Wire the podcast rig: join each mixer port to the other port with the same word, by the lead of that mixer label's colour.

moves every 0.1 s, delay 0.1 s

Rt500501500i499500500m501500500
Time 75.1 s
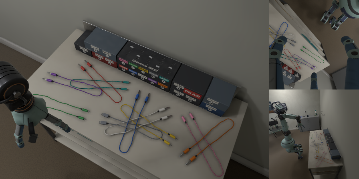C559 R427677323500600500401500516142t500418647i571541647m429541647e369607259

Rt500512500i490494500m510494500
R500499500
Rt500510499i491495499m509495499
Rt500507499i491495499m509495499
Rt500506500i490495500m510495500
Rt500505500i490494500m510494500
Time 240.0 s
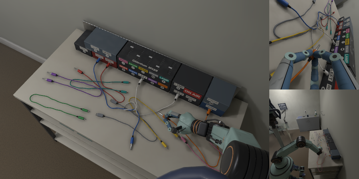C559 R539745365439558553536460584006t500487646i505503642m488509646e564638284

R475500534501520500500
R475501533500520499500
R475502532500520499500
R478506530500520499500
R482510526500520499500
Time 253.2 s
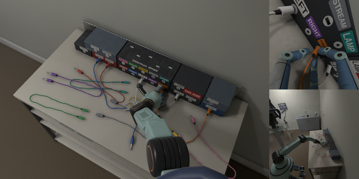C559 R533757404540553575589458481025t500479647i518510647m482510646e523664297

R494485490
R491480485
R487476478
R483474471
R481474465
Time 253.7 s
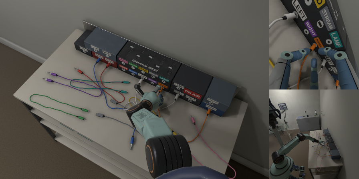C559 R529748397540553575589458482025t500479647i518510647m482510646e522652293

R479474463
R479475464
R481478467
R486484476
R491490485
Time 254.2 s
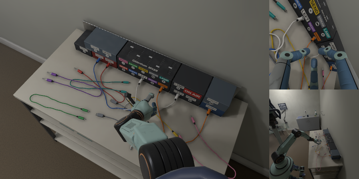C559 R519735377540553575589459482025t500479647i518510647m482510646e517633284

R496496493
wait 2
R500500500
hold
B500501500
B500504500
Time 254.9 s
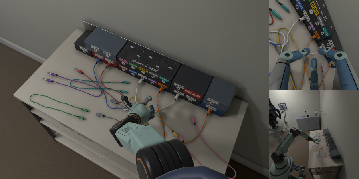C559 R517732373540553574589458481025t500479647i518510647m482510646e516629281

B500507500
B500510500
B500513500
B500515500
B500518500
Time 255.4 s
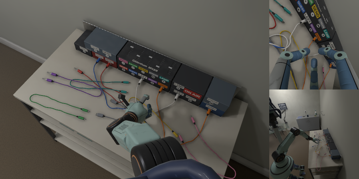C559 R513732375540553574589458481025t500479647i518510647m482510646e512629283

B500520500
B500522501
B500525501
B500527500
B500529500
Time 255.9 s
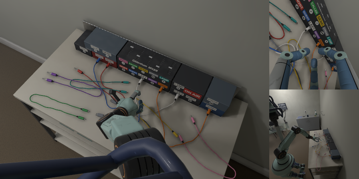C559 R503732380540553575589458482025t500479647i518510647m482510646e502629289

B500531500
B500533500
B500534501
B500535501
B500536500
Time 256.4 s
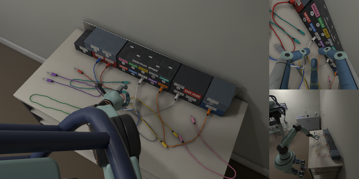C559 R488732389540553575589458482025t500479647i518510647m482510646e487629297

B500537500
B500538501
B500540501
B500540500
B500540500
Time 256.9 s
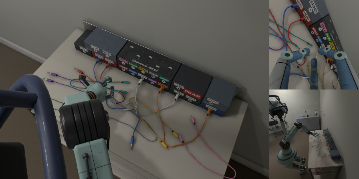C559 R469732399540553575589458482025t500479647i518510647m482510646e469629307

B500539500
B500539501
B500539501
B500539500
B500538500
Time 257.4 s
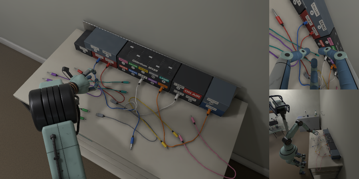C559 R450732409540553575589458482025t500479647i518510647m482510646e450629317

B500536500
B500536501
B500534501
B500533500
B500531500
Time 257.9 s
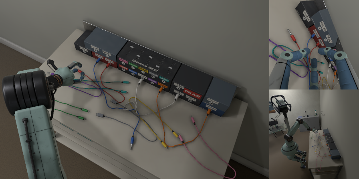C559 R432732418540553575589458482025t500479647i518510647m482510646e432629326

B500529500
B500527500
B500525500
B500522501
B500520501
